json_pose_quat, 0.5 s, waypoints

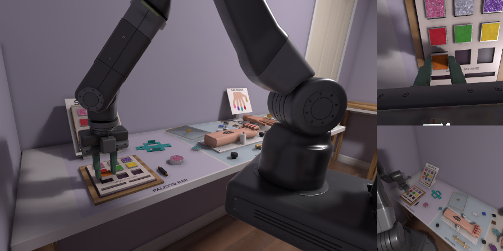R 469 243 39, 8 -3 -100, -30 -96 0, 29. Base. Camera 3 514 318, 56 -78 -27, -80 -59 5
{"arm": {"position": [0.469, 0.243, 0.039], "rotation": [0.009, 0.988, -0.150, 0.044], "gripper": 0.029}, "base": [0.000, 0.000, 0.000]}

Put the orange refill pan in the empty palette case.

{"arm": {"position": [0.467, 0.243, 0.031], "gripper": 0.023}}
